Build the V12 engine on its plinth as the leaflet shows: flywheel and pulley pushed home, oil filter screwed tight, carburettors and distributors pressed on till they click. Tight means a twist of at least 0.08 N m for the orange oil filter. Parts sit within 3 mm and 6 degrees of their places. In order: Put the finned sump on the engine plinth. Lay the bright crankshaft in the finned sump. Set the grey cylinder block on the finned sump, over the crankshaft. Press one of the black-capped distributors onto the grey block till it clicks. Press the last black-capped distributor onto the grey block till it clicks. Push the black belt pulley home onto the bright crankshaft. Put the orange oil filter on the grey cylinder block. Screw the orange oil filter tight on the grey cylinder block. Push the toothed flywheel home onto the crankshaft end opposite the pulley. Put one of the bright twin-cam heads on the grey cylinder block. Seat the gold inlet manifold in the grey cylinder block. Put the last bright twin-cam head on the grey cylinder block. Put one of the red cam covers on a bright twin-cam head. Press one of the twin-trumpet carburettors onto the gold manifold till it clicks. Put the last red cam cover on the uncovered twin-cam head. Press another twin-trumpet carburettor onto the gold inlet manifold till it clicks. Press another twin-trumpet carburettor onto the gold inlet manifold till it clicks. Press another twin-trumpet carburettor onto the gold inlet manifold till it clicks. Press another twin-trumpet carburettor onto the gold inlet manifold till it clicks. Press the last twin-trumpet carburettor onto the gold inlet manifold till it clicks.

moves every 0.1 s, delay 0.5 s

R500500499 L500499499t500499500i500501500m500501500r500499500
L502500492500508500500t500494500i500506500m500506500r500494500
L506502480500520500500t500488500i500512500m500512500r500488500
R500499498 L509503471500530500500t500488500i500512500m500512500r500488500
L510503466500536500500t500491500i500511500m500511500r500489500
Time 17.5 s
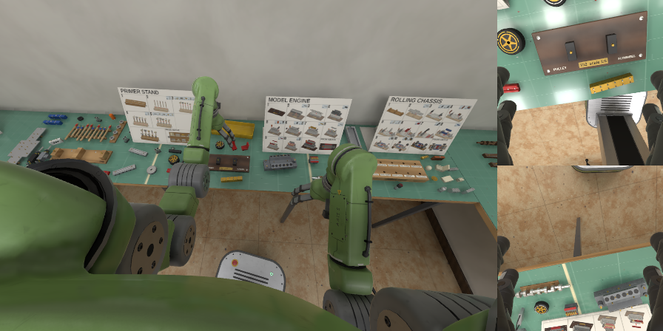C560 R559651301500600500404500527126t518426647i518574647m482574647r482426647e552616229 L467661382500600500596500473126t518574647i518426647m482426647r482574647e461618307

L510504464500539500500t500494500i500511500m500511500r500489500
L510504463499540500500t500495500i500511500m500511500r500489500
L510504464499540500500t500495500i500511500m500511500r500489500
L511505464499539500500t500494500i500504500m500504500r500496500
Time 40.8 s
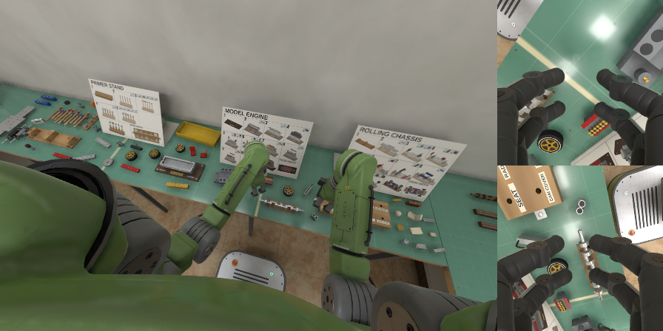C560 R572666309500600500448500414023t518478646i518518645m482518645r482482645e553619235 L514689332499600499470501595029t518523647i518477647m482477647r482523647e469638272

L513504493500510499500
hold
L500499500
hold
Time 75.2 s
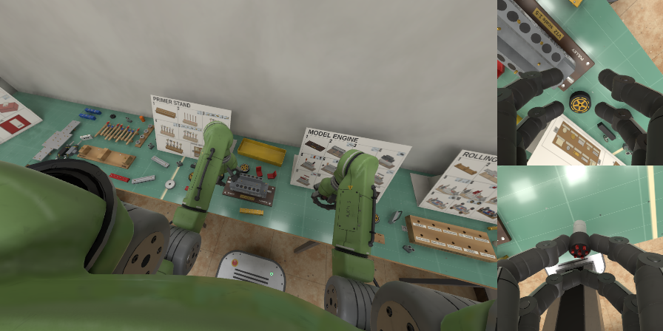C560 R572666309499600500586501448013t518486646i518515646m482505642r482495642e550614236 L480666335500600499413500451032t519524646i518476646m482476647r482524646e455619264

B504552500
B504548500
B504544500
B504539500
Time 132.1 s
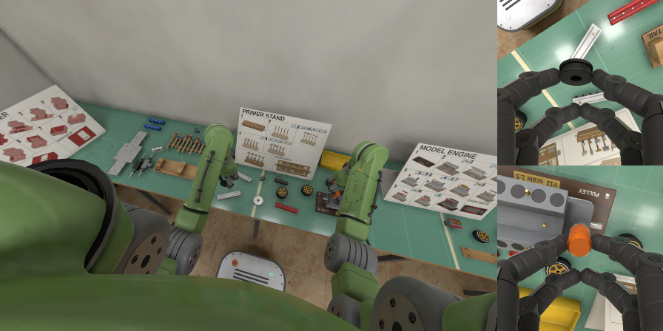C560 R597681327501600499403501523017t518484646i518516647m482507644r482493644e565630258 L480666334499600500431499572026t518517646i518475646m482494644r482507644e458623263

R502501490500556500500
R500501490500556500500
R499502490500556500500
R497502490500556500500
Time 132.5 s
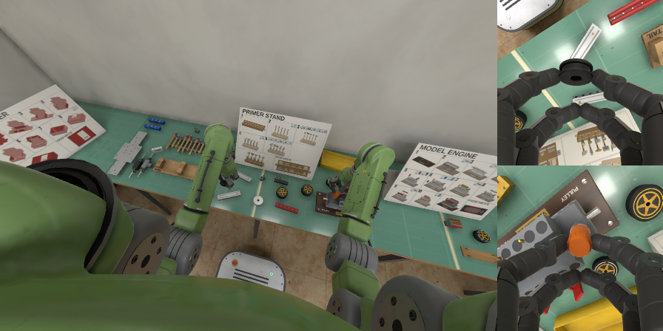C560 R600680325500600499451501587017t518483646i518516647m482507644r482493644e566633258 L480666334499600500431499572026t518517646i518475646m482494644r482507644e458623263

R495501491499556500500
R494501493499552500500
R496502495499533499500t500507498i499488496m500498499r500501499
R498502497500513500500i499488496m500499499
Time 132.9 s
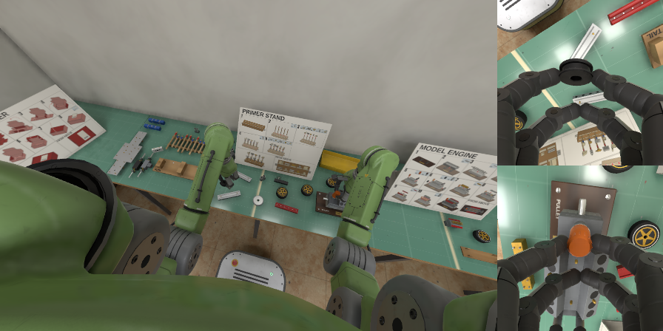C560 R600681321499600500531500595017t518484646i518516647m482507644r482493644e565636255 L480666334499600500431499572026t518517646i518475646m482494644r482507644e458623263

Ri499489496
Ri499489496
R500500499500500500500
hold
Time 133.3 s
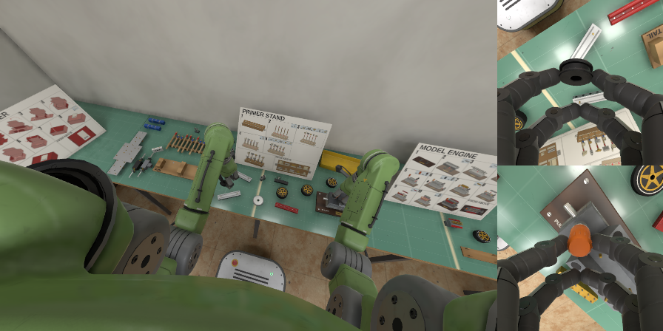C560 R598681319499600500584501553017t518484646i518516647m482507644r482493644e564639253 L480666334499600500431499572026t518517646i518475646m482494644r482507644e458623263

hold
hold
R500499499
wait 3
Ri499489496
Rt500504499i499495499m500499500r500501500
Rt500499500i500500501m500501500r500499500
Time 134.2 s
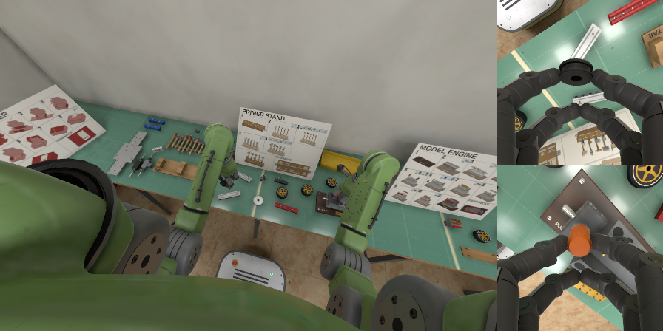C560 R598680319499600501586501551017t518483647i518516647m482507643r482493643e564639253 L480666334499600500431499572026t518517646i518475646m482494644r482507644e458623263

Ri500501500
Rt500498500i500502500m500502500r500498500
Rt500498500i500502499m500503500r500497500
Rt500497499i500503499m500504500r500496500
Rt500496500i500505500m500510502r500490502
Rt500497500i500504500m500510502r500490502
Ri500502500m500509502r500491502
Rm500506502r500494502
R501500500499486500500r500496501
R503501502499465499500
R504502505500451500500m500501500
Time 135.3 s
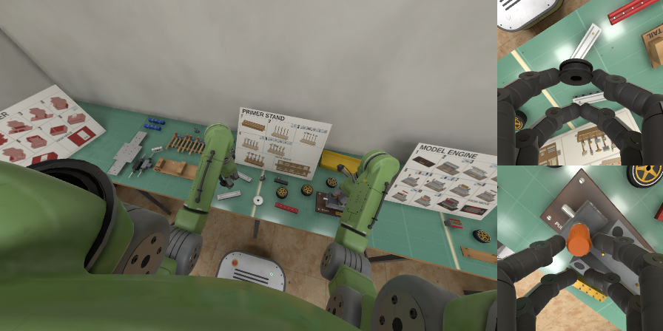C560 R598680318499600500586501551027t518478647i518521647m482514644r482486644e564639253 L480666334499600500431499572026t518517646i518475646m482494644r482507644e458623263

R504501506500447500500
R503499507501447500500
R500499507501447500500
R499499507500447500500
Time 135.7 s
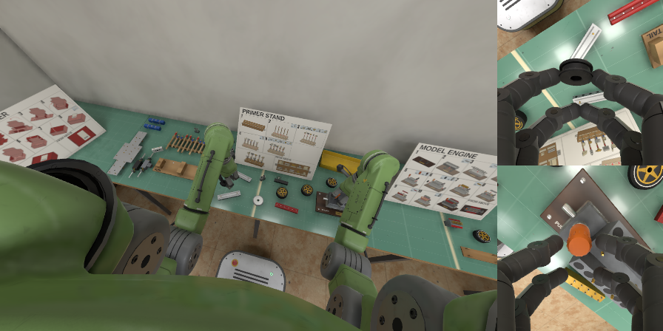C560 R599681319499600499577501564029t518477647i518522647m482521647r482478646e564638254 L480666334499600500431499572026t518517646i518475646m482494644r482507644e458623263

R498499507500447500500 Lt500490497i500513497
R496499506500447500500
R495500505500448500500
R493499505500448500500
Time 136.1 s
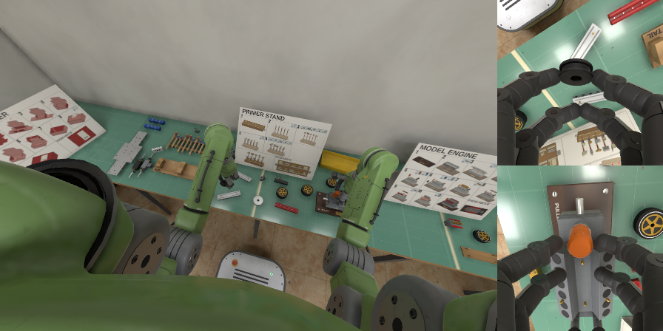C560 R600681321499600499519501598029t518477647i518522647m482522647r482478646e565636255 L480666334499600500431499572026t518517646i518475646m482494644r482507644e458623263

R492498504501447500500
R492499501501447500500
R492500499500447500500
R492499499500447500500
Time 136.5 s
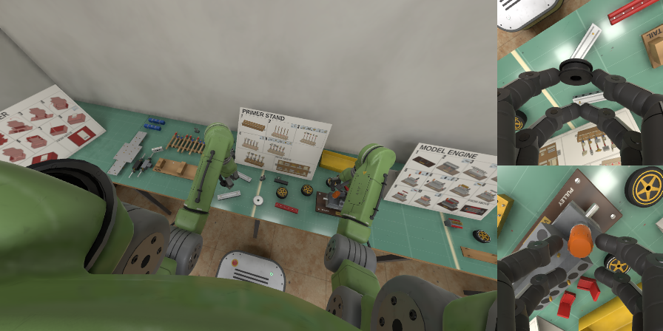C560 R599681325500600499436501577029t518477647i518522647m482522647r482478646e565633258 L480666334499600500431499572026t518516647i518474646m482494644r482507644e458623263

R491499497500447500500
R492499496500448500500
R493500494500447500500
R495500493500447500500
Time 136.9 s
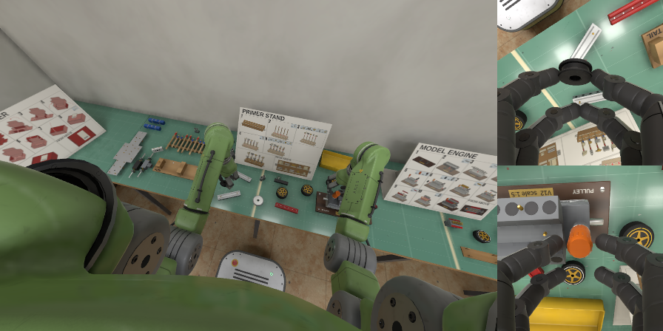C560 R597681326501600500402501518029t518477647i518522647m482522647r482478646e564631257 L480666334499600500431499572026t518516647i518474646m482494644r482507644e458623263

R496499492500447500500
R497499491500447500500
R499499491500447500500
R500500491500447500500
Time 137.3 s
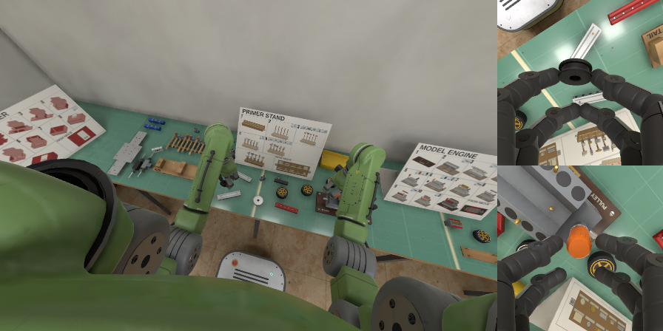C560 R593681326501600500418501443029t518477647i518522647m482522647r482478646e562630256 L480666334499600500431499572026t518516647i518474646m482494644r482507644e458623263

R502499491500448501500
R504500491500447500500
R505500493500447500500t500502500
R504499495500461500500t500506500i500495500m500495500r500505500
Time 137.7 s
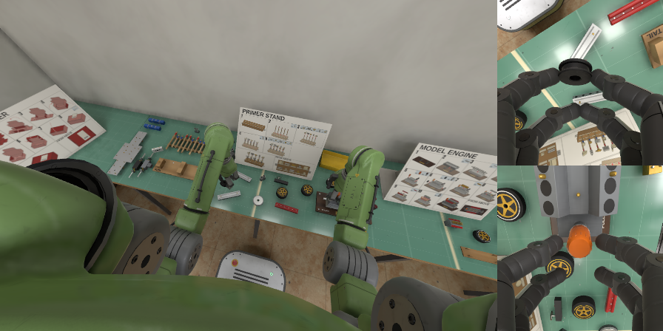C560 R592681323501600501483501401029t518477647i518522647m482522647r482478646e561628252 L480666334499600500431499572026t518516647i518474646m482494644r482507644e458623263

R502499498500483500500
R500499499500496500500t500506500i500495500m500495500e500493500 Le500501500
Rt500501499i500495500m500495500r500505500
Rt500504498i500497499m500497499r500503499
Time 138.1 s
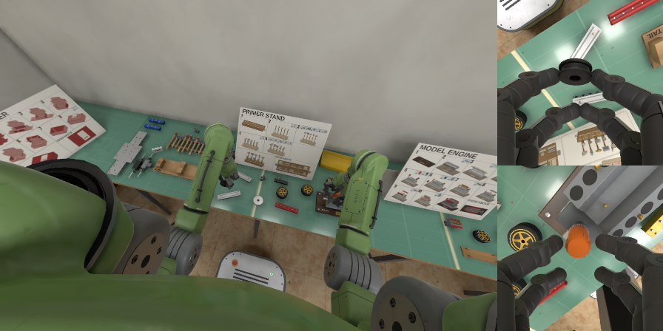C560 R593681319500600501566501425029t518477647i518522647m482522647r482478646e560624249 L480666334499600500431499572026t518516647i518474646m482494644r482507644e458623263

Rt500510496i500487495m500488495r500512495
Rt500517493i500479490m500480491r500519491
Rt500519492i500475488m500479489r500521490
R498499501500514500500t500519492m500485493
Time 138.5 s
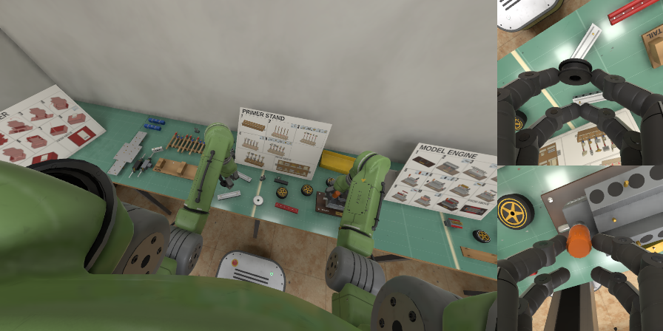C560 R593682319499600500583501444020t518482647i518518647m482517647r482482646e560623249 L480667334499600500431499572026t518516647i518474646m482494644r482507644e458624263

R496499503500535500500t500518493i500477490m500488495r500512495
R495499505500548500500t501516493i500478490m500490495r500510495
R496499506500552499500t501515494i500479491m500491496r500509496
R497499507500553499500t501514494i500480492m500492496r500508497
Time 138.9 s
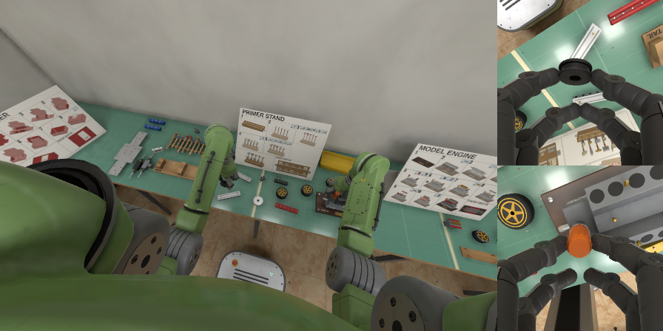C560 R593682318499600500583501444016t518484646i518516646m482506642r482494642e560623248 L480667334499600500431499572026t518516647i518474646m482494644r482507644e458624263

R499499507501554500500t500513495i500482493m500494497r500506498
R501499507501553500500i500483494m500495498
R502499507500553500500t500512496i500484494r500505498
R503499506500553500500t500511496m500496498r500504498
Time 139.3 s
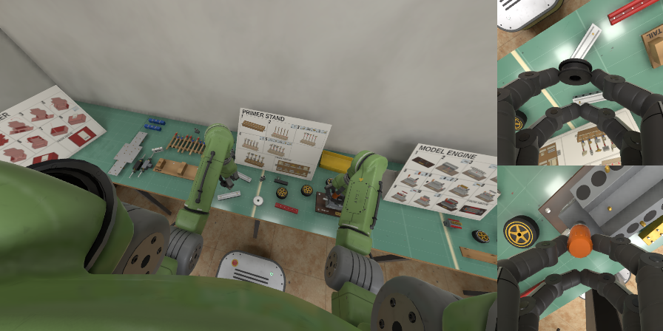C560 R592682320499600500552501414016t518485646i518516646m482505642r482494642e560625250 L480667334499600500431499572026t518516647i518474646m482494644r482507644e458624263

R505500505500553500500i500485494m500497498
R506500504500553500500t500510496i500486495m500498499r500502499
R507499502500553500500t500509496i500487495m500498499
R507500501500553500500t500509497m500499500r500501500
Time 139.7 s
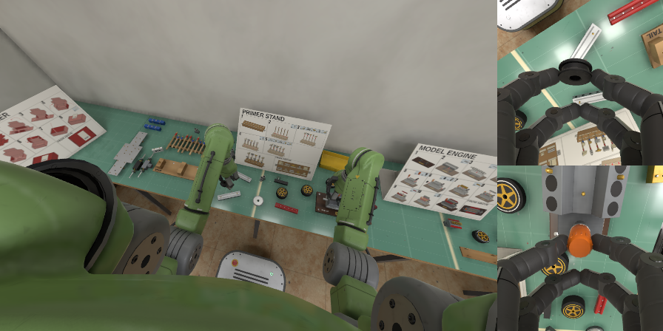C560 R592682323500600501475501403016t518484646i518516646m482506643r482494643e561628252 L480667334499600500431499572026t518516647i518474646m482494644r482507644e458624263

R507500500500553500500i500488496
R508499498500553500500i500488495m500498499
R507500496500553500500
R506500495500553500500
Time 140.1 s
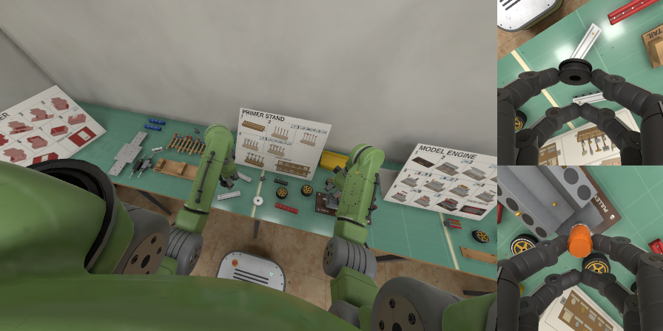C560 R594682326501600500409501458017t518484647i518517646m482506643r482493643e563631256 L480667334499600500431499572026t518516647i518474646m482494644r482507644e458624263

R505500494500553500500
R504500493500553500500t500509497i500489496m500499500r500501500
R503500491500553500500
R502500491500553500500
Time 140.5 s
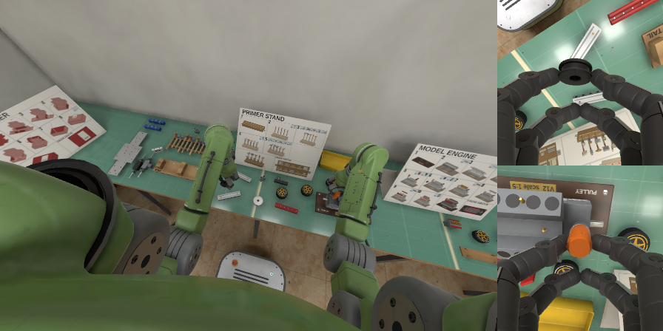C560 R598682326500600500407500536017t518484647i518517646m482507643r482493643e565633258 L480667334499600500431499572026t518516647i518474646m482494644r482507644e458624263

R500500491500553500500t501508497
R498500491500553500500
R497500492500553500500
R496500492499553500500i500490497m500500499r500500499
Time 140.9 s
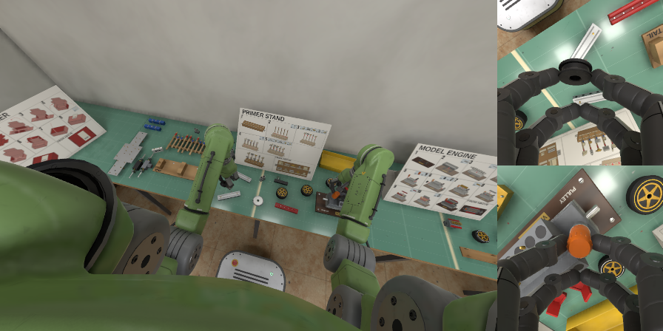C560 R600682324500600499451501587017t518484647i518517646m482507643r482493643e565635257 L480667334499600500431499572026t518516647i518474646m482494644r482507644e458624263

R494499493499552500500
R495500495500539499500
R497500498500518499500i500488496m500499500r500501500
R499499499500504500500t500509497i501486495m500497500r500503500
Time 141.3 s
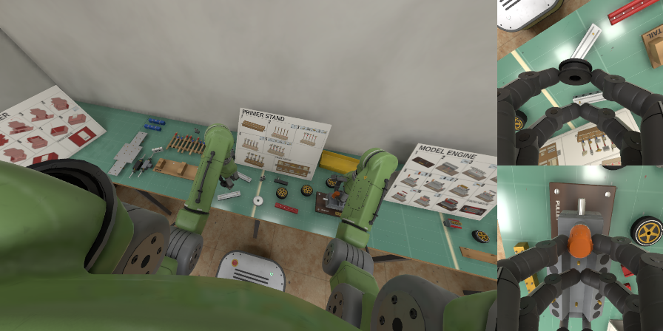C560 R600682320499600500537500593017t518484647i518517646m482507643r482493644e565639254 L480667334499600500431499572026t518516647i518474646m482494644r482507644e458624263

Rt500510496i501485494m500496499r500504499
R500500500i501485494
Rt500509497i501487495m500498499r500502499
Rt500508497i501488496m500499499r500501499
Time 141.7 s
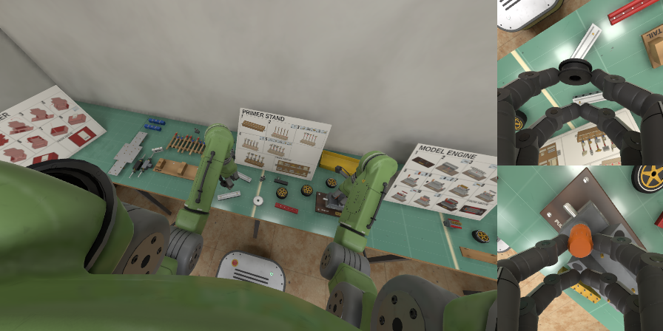C560 R598682318499600500584501555017t519484647i518517646m482507643r482492643e564640253 L480667334499600500431499572026t518516647i518474646m482494644r482507644e458624263

Rt500506498i501492498
Rt500502499i500497499m500499500r500501500
Rt500499500i500501500m500501500r500499500
Rt500499500
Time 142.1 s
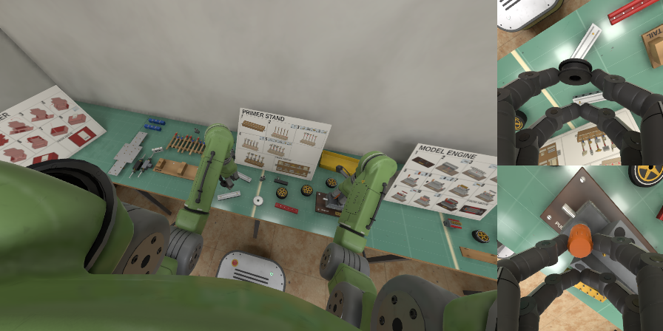C560 R598682318499600500586501552017t519484647i518517646m482507643r482493643e564640253 L480667334499600500431499572026t518516647i518474646m482494644r482507644e458624263

Rt500498500i500502500m500502500r500498500
Rt500498500i500502500m500503500r500497500
Rt500494500i500506500m500509502r500491502
Rt500496500i500505500m500511502r500489502
Ri500502500m500510503r500490503
Rm500507502r500493502
R500499499500495500500m500504501r500496501
R503499501500476500500
R505499504500457500500m500502500r500498500
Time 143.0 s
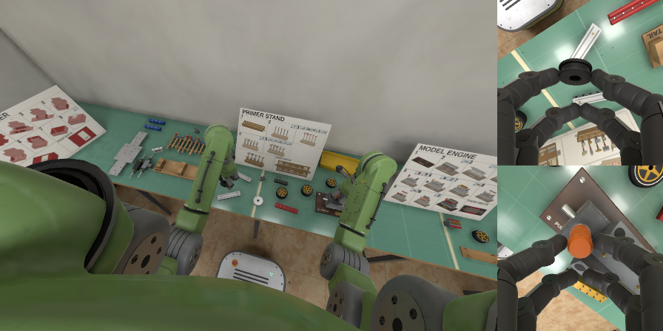C560 R598682318499600500586501552024t519480647i518520646m482511644r482489644e564640253 L480667334499600500431499572026t518516647i518474646m482494644r482507644e458624263

R504499506500449500500
R503500507500448500500
R502500507500447500500
R500499507501447500500
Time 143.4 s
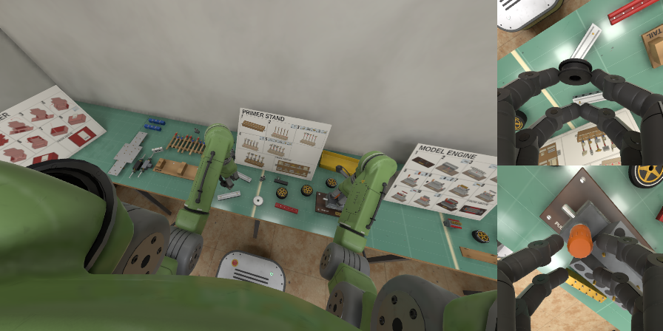C560 R598682318499600500584501554029t519478647i518523646m482521646r482479646e564640253 L480667334499600500431499572026t518516647i518474646m482494644r482507644e458624263

R498499507501447500500
R496499507500447500500
R495499506500447500500
R494499505500447500500
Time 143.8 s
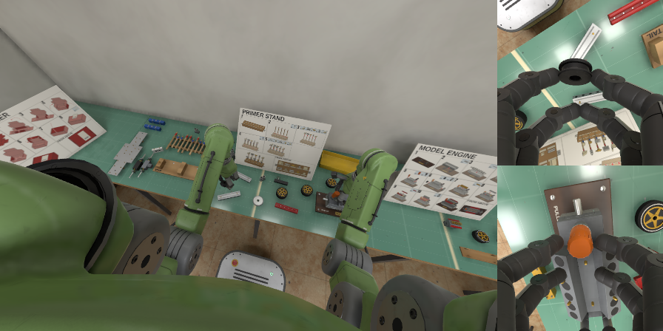C560 R600682321500600499530501595029t519478647i518523646m482522646r482477646e565638255 L480667334499600500431499572026t518516647i518474646m482494644r482507644e458624263

R493499504500447500500
R492499502500447500500
R492499501500447500500
R492499499500447500500
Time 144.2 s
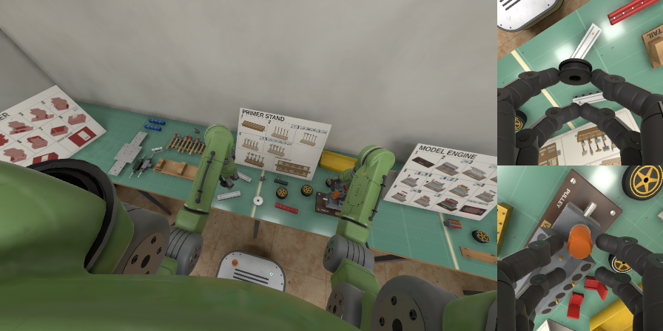C560 R600682324500600499453501588029t519478647i518523646m482522646r482477646e565636258 L480667334499600500431499572026t518516647i518474646m482494644r482507644e458624263

R491499498500447500500
R492500496500447500500
R493500495500448501500
R494499494500448501500
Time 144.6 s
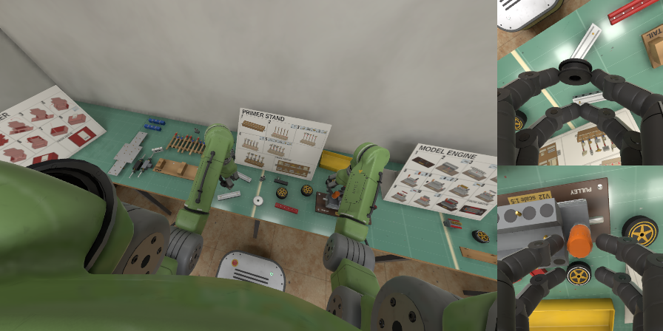C560 R597682327501600499402501518029t519478647i518523646m482522646r482477646e564633258 L480667334499600500431499572026t518516647i518474646m482494644r482507644e458624263

R495499492501447500500
R496499491501447500500
R498499491500447500500
R500500491500447500500
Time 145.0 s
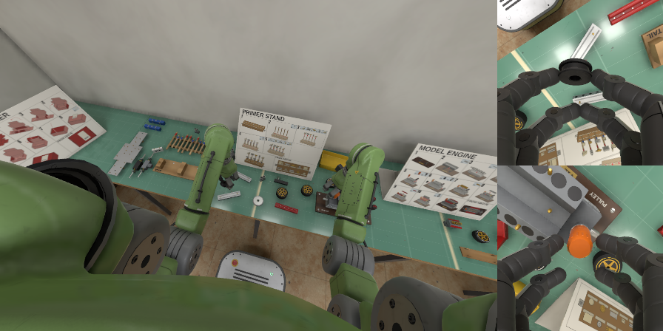C560 R594682326501600500418501443029t519478647i518523646m482522646r482477646e563631256 L480667334499600500431499572026t518516647i518474646m482494644r482507644e458624263

R501500491500447500500
R503499492500447500500
R504499493500448500500
R505500494500452500500t500504499i500497500m500497500r500503500
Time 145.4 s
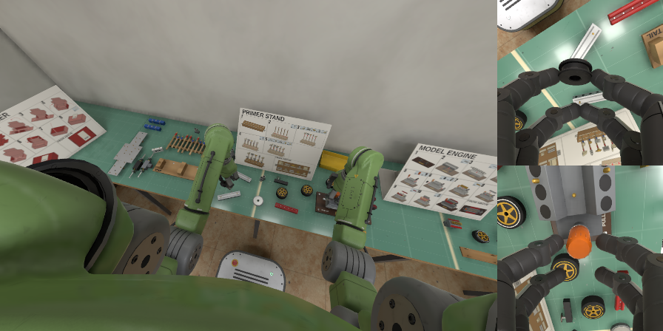C560 R592682323500600501483501401029t519478647i518523646m482522646r482477646e561630252 L480667334499600500431499572026t518516647i518474646m482494644r482507644e458624263

R503499496500471500500t500506499i500495500m500496500r500504500
R501499498t500506500m500496500r500504500
R500499500500499500500t500504500i500495500m500496500r500504500
Rt500499500i500495500m500496500r500504500 Lt500491497i500515496
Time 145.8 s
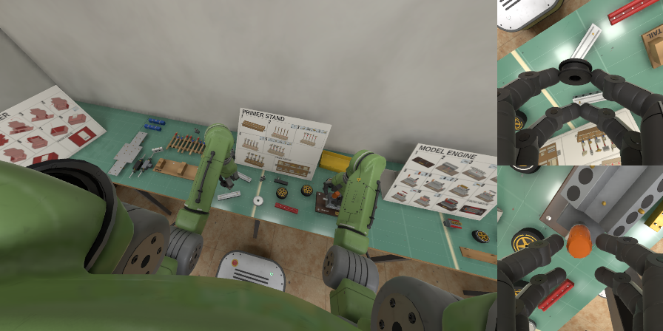C560 R593682320500600501558501419029t519478647i518523646m482522646r482477646e560627249 L480667334499600500431499572026t518516647i518474646m482494644r482507644e458624263

R500500499i500499500m500496500r500504500
Rt500506498i500492497m500494498r500506498
Rt500516494i500481491m500483492r500517492
Rt500523490i500471485m500474486r500526486
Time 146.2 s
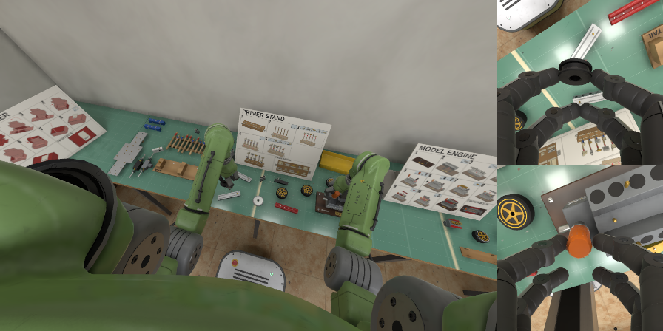C560 R594682319499600501583501444020t519482647i518518646m482519646r482481646e561626249 L480667334499600500431499572026t518516647i518474646m482494644r482507644e458624263

hold
R499499499500505500500t500520491i500472487m500485493r500515493
R497499501500524500500t500518492i500474488m500487494r500513494
R495499504500543500500t500517493i500476489m500489495r500511495
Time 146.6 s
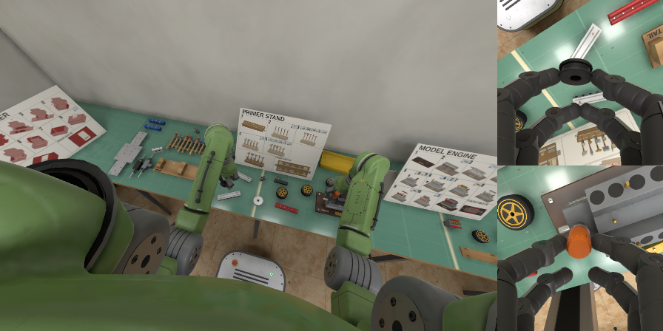C560 R594682319499600500583501444018t519483646i518517646m482514645r482486645e561626249 L480667334499600500431499572026t518516647i518474646m482494644r482507644e458624263

R495499506500552499500i500477490m500490495r500510495
R497499507500553499500t500516494i500479491m500491496r500509496
R498499507500553500500t500515494m500492496r500508496
R499499507501553500500t500514494i500481492m500493497r500507497
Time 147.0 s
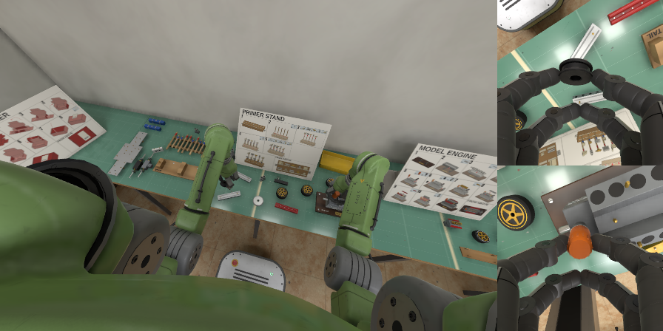C560 R593682319499600500579501438015t519484646i518516646m482505642r482495642e561627249 L480667334499600500431499572026t518516647i518474646m482494644r482507644e458624263

R501499507500553500500t500513495i500482493m500494498r500506498
R503499507500553500500t500512495i500483493m500495498r500505498
R504500506500553500500i500484494m500496498r500504498
R505500505500553500500t500511496r500504498
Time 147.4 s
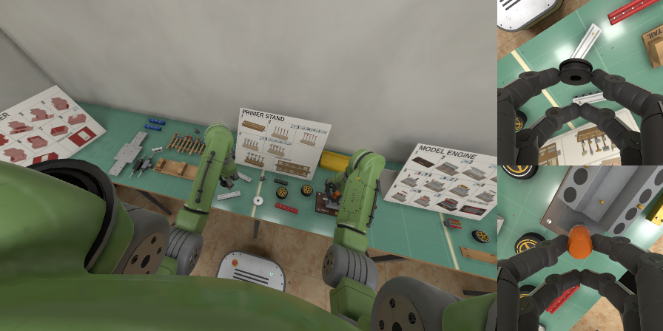C560 R592682322500600500514500401016t518484646i518516646m482506642r482494642e561630252 L480667334499600500431499572026t518516647i518474646m482494644r482507644e458624263

R506499503500553499500i500485495m500497499r500503499
R507499502500553499500t500510496
R508500501500553500500i500486495
R508500499500553500500m500498499r500502499
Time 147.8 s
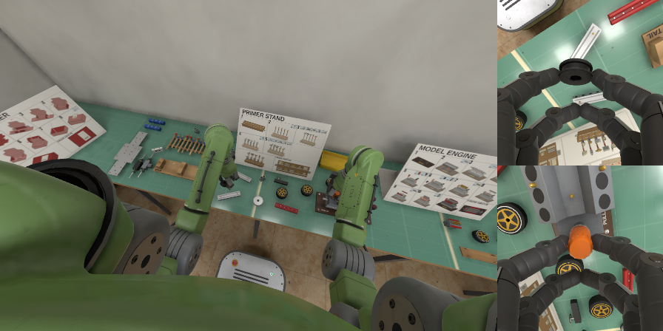C560 R592682325500600500448500415016t518484646i518516646m482506643r482494643e562631254 L480667334499600500431499572026t518516647i518474646m482494644r482507644e458624263

R507500497500553500500i500487495
R507500496500553500500t500509496
R506500495500553500500
R505499493500553499500r500502499
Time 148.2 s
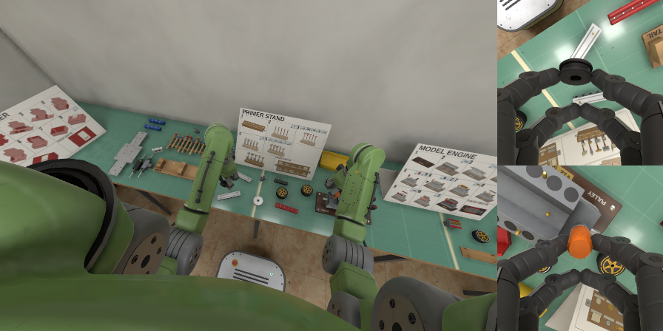C560 R595682327501600500403501477017t518484647i518517646m482506643r482493643e564633257 L480667334499600500431499572026t518516647i518474646m482494644r482507644e458624263

R504499492500553499500t500510497i500486495r500503499
R503500492500553500500t500511496i500484494m500496498r500504498
R502500491500553500500t500512496
R500500491500553500500
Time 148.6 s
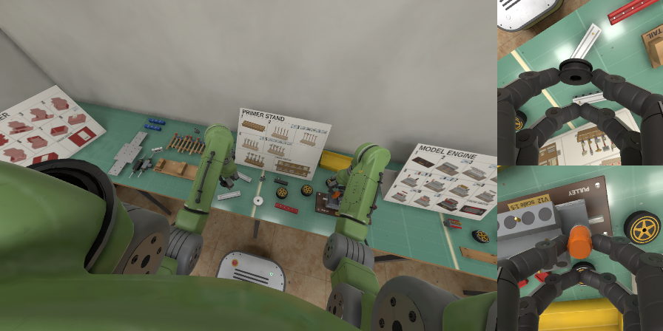C560 R599682326500600499421501561017t518484646i518517646m482507643r482493643e566636258 L480667334499600500431499572026t518516647i518474646m482494644r482507644e458624263

R498500491500552499500t500511496i499485495
R497500492500553500500i499486495m500497499r500503499
R495500493500553500500t500510496i499487495m500498499r500502499
R495500494500548500500i499487495m500499499
